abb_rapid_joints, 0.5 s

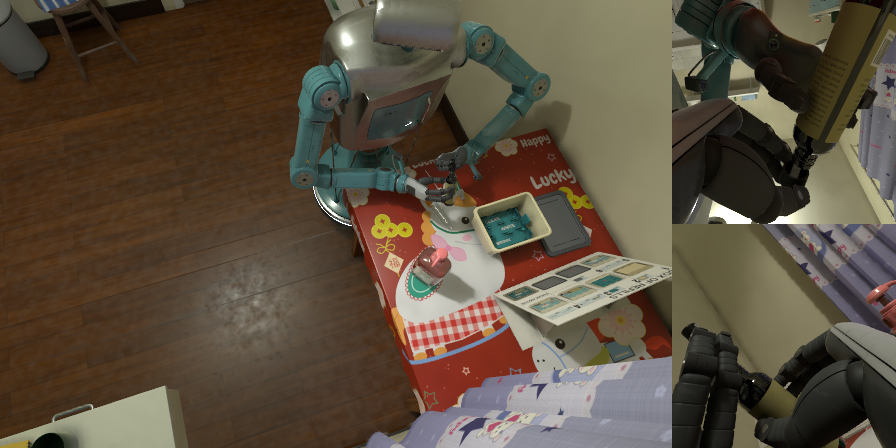R joints 26 24 -73 102 -111 -42 -159, 408 71 853, 28 95 13, 86 -30 42, 30, tips 15 23 124, 21 68 126, 3 68 124. L joints 44 54 -88 111 30 58 -129, 374 79 919, 50 -35 79, 36 92 18, 16, tips 16 -31 124, 21 -64 126, 4 -60 125. Torso joints 210. Base. Camera 834 -537 2061, -34 17 -93, 39 92 3
T_ROB_R: MoveAbsJ [25.9,24.0,-72.7,102.1,-111.1,-42.2,-159.1], vmax, fine, tool0;
T_ROB_R: g_MoveTo 29.6;
T_ROB_R: Set_thumb [14.7,23.4,124.5];
T_ROB_R: Set_index [20.7,67.6,125.5];
T_ROB_R: Set_middle [3.3,68.4,124.2];
T_ROB_L: MoveAbsJ [44.1,53.6,-88.3,111.4,30.2,58.0,-129.1], vmax, fine, tool0;
T_ROB_L: g_MoveTo 16.0;
T_ROB_L: Set_thumb [15.7,-31.2,124.1];
T_ROB_L: Set_index [21.0,-64.4,125.8];
T_ROB_L: Set_middle [4.3,-60.1,125.5];
Set_torso [209.7];
Set_base [0.0,0.0,0.0];

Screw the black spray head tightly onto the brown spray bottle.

T_ROB_R: MoveAbsJ [25.9,24.0,-72.7,102.3,-111.1,-42.1,-159.2], vmax, fine, tool0;
T_ROB_R: g_MoveTo 14.5;
T_ROB_R: Set_thumb [18.7,44.4,118.5];
T_ROB_R: Set_index [20.3,53.6,121.5];
T_ROB_R: Set_middle [3.7,62.2,122.0];
T_ROB_L: MoveAbsJ [44.1,53.6,-88.3,111.3,30.2,58.1,-129.2], vmax, fine, tool0;
T_ROB_L: g_MoveTo 1.4;
T_ROB_L: Set_thumb [17.5,-47.9,119.1];
T_ROB_L: Set_index [19.8,-54.0,122.8];
T_ROB_L: Set_middle [4.3,-54.9,123.6];
Set_base [-0.1,-0.1,0.0];
